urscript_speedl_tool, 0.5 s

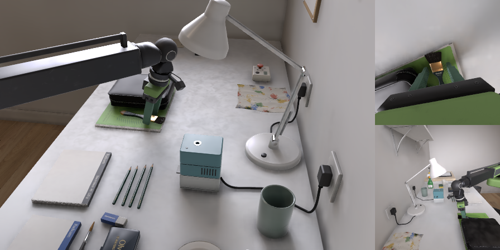R -127 631 1000, -24 97 9, -34 0 -94, 54. Camera 654, 0 56 83, 100 0 0

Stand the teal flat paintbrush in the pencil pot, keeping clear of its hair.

speedl(in_tool([0.000, 0.001, -0.002, 0.00, 0.00, 0.00]), a=5)
rq_move(204)
